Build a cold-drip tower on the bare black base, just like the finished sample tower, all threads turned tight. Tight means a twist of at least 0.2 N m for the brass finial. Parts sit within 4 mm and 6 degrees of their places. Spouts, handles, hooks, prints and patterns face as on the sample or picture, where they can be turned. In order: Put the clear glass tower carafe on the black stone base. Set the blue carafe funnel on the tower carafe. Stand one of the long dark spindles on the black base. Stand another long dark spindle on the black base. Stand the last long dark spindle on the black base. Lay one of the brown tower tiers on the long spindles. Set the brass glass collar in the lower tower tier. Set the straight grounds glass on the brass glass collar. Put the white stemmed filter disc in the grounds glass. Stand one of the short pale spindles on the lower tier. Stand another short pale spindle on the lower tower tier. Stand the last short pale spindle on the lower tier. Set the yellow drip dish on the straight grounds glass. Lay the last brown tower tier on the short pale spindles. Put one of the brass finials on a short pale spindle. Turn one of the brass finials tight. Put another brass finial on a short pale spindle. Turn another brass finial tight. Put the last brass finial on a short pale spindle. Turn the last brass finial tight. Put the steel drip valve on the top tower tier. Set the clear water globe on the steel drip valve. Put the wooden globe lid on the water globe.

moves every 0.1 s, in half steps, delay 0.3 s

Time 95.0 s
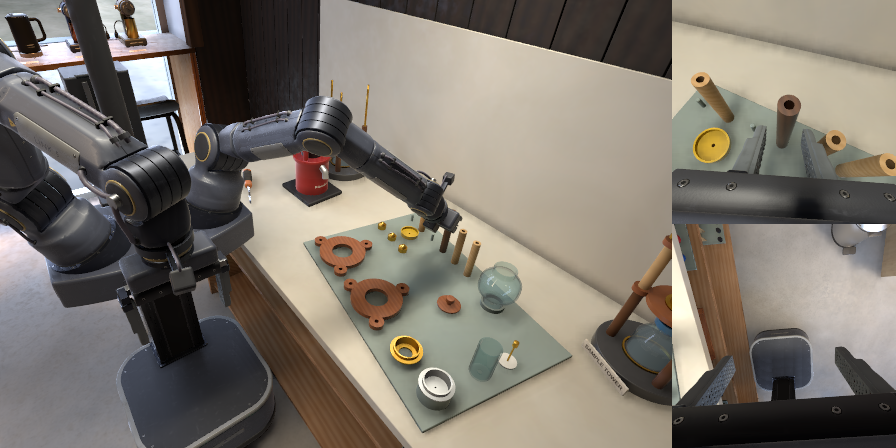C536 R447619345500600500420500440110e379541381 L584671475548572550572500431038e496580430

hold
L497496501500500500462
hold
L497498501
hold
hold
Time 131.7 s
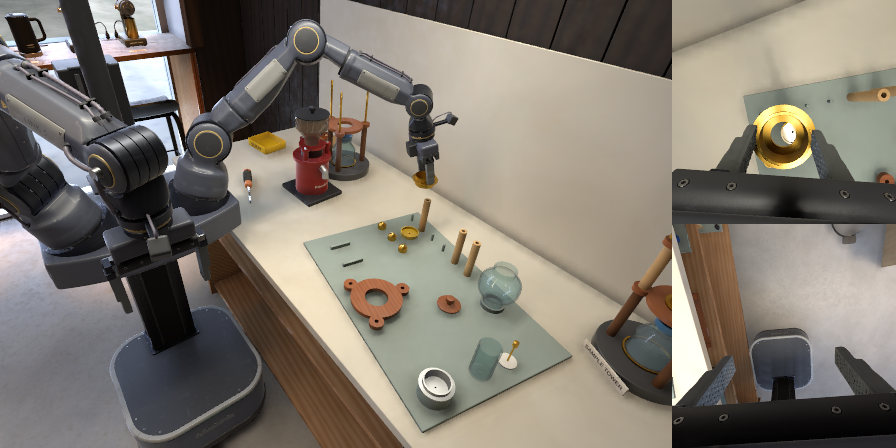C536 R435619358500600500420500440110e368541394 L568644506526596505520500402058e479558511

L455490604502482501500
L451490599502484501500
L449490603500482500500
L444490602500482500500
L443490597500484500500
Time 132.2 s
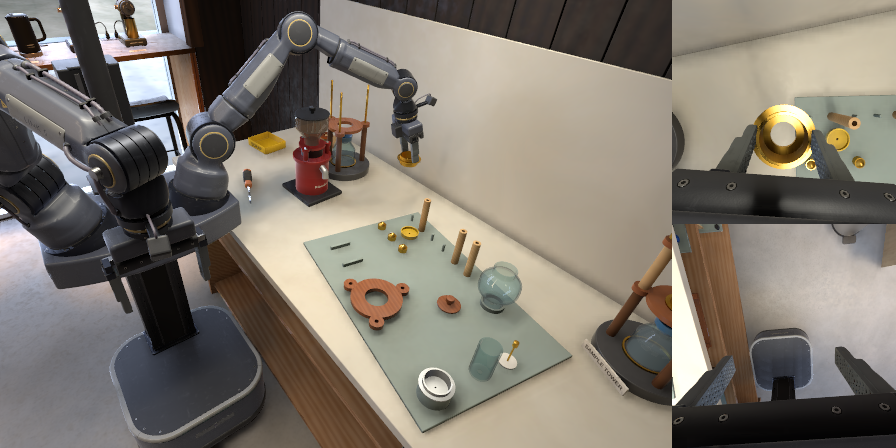C536 R435619358500600500420500440110e368541394 L558643534524597509535500406058e472554517

L441492596500484500500e474494526
L440492597501482498500
L439492596501482498500
L435492594500482500500
L434492593500482500500
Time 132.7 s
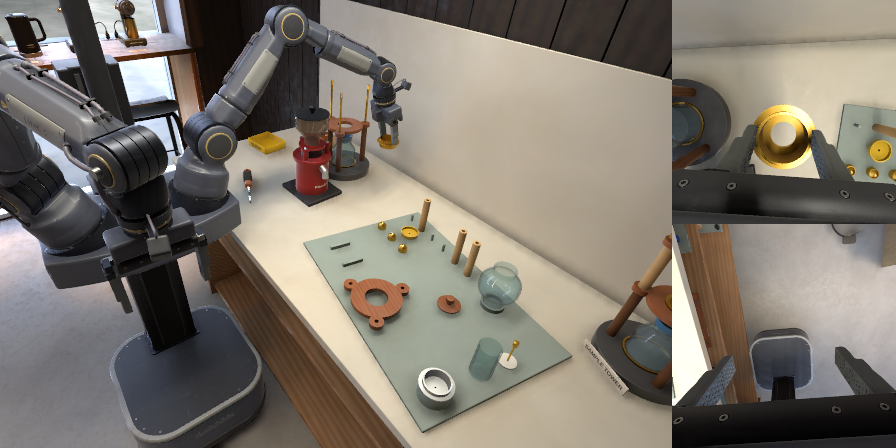C536 R435619358500600500420500440110e368541394 L544641560522597513549500413058e465552524

L432492592500482500500
L431494589500484500500
L428494591502484501500
L424496589502482501500e479510534
L427496581500482500500e479512534
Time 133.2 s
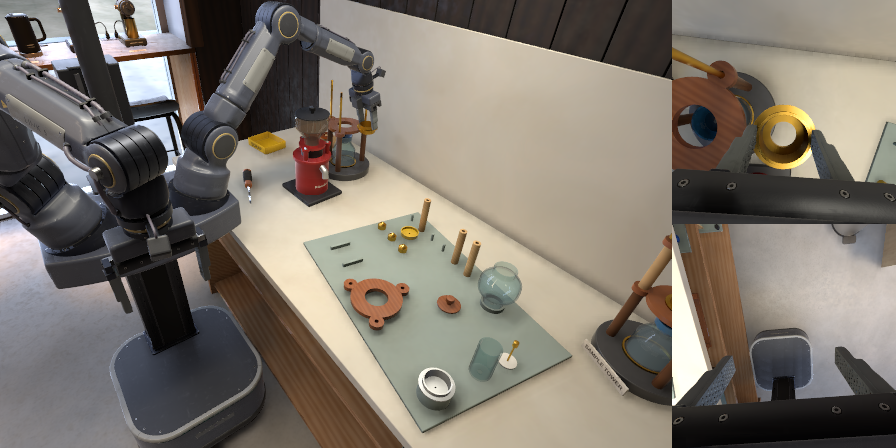C536 R435619358500600500420500440110e368541394 L528640585520597516563500422058e461552529

L453496551
L482496517
hold
hold
hold
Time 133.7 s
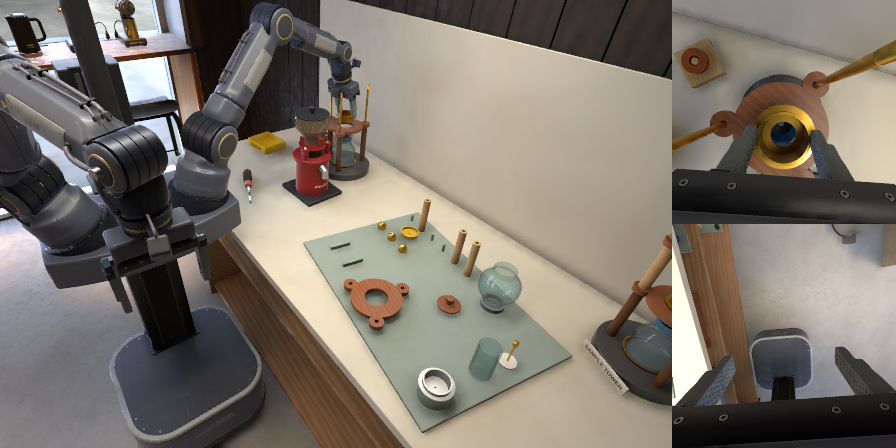C536 R435619358500600500420500440110e368541394 L513640603518597518572500431058e457554535

hold
L498506499
L498516499
L498522499
L497520501
L496512500
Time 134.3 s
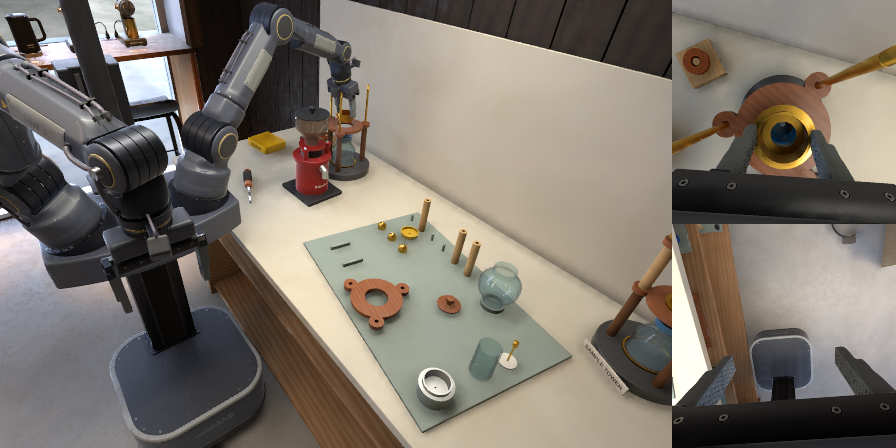C536 R435619358500600500420500440110e368541394 L513641603518597519572500430058e457555536

L494502501
L496498500
L497498498
L498502499
L498502499
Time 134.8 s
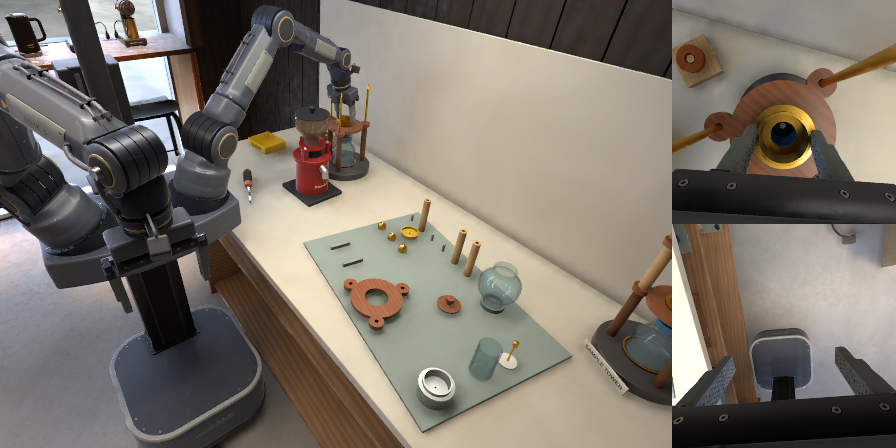C536 R435619358500600500420500440110e368541394 L513645603518597519572500430058e457556536

L497502501
hold
hold
hold
L497504501
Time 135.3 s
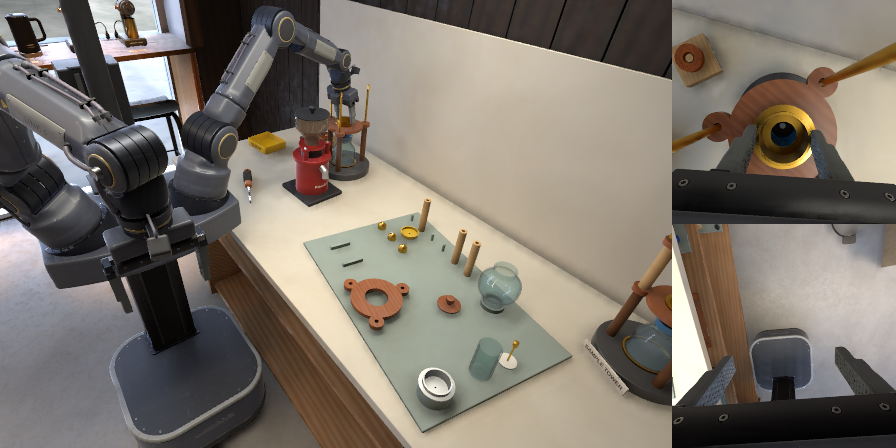C536 R435619358500600500420500440110e368541394 L513646603518597519572500430058e458556537

L497514501500500500511
L497512498
hold
hold
L497496501
L496474500
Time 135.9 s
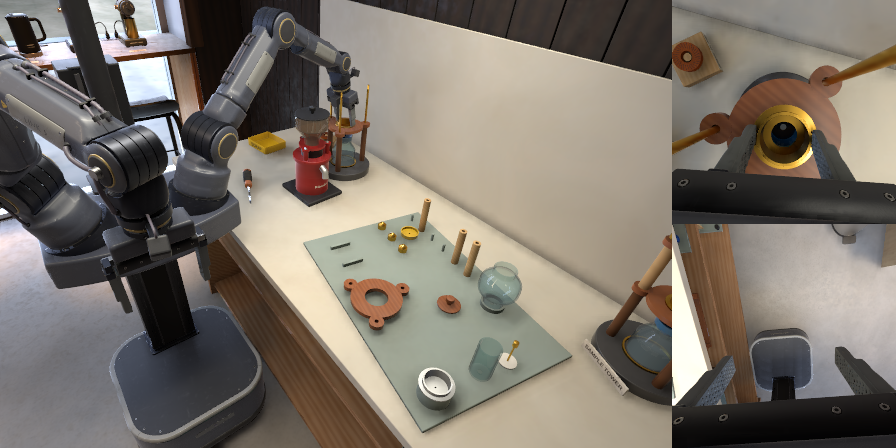C536 R435619358500600500420500440110e368541394 L512648603518597519572500430069e458557537

L493450496
L493432496
L495422497e497478475
L497418498
L498420499
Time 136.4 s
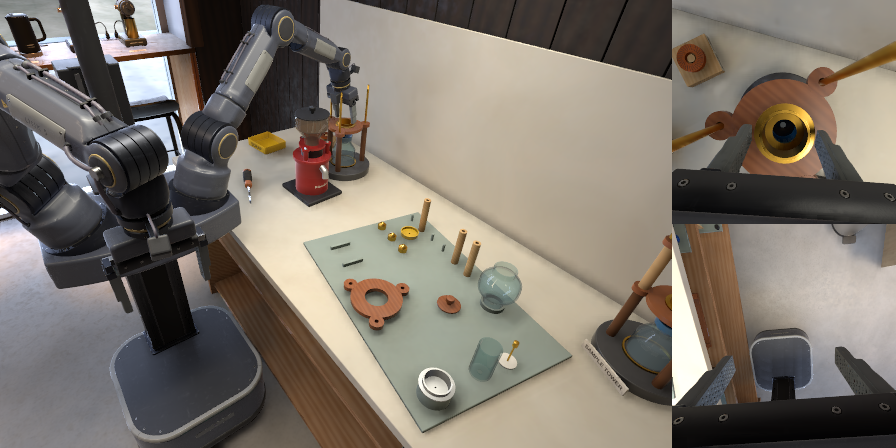C536 R435619358500600500420500440110e368541394 L512641602518597519572500430069e456553534

L496450500
L496480502
L497498501
hold
B501500500
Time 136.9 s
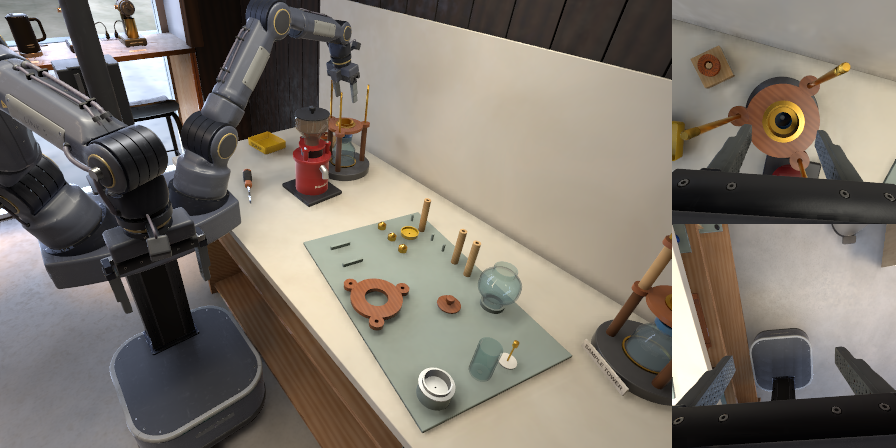C536 R435619358500600500420500440110e368541394 L512624602518597519572500430069e456550530

L497498501 B507500500
B519500500
B534499500
B547499499
B555499499
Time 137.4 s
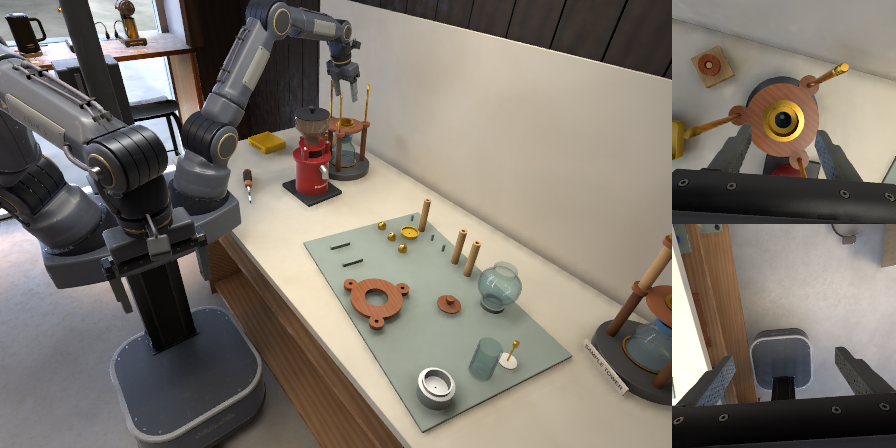C536 R436619357500600500420500440110e370541391 L512624601518597518572500430069e458550527

B561500499
B562499499
B560499499
B557499499
B548500500
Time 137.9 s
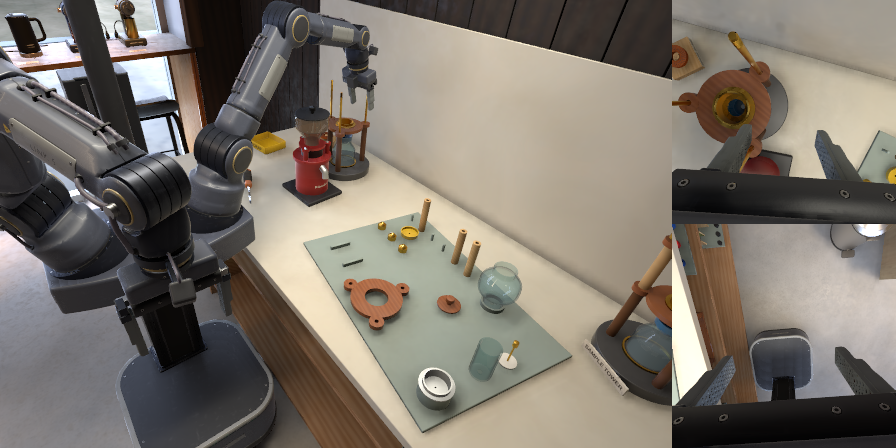C536 R452619334500600500420500441110e387541368 L529624578518597519572500430069e475550504

B538500500
B524500500
hold
hold
hold
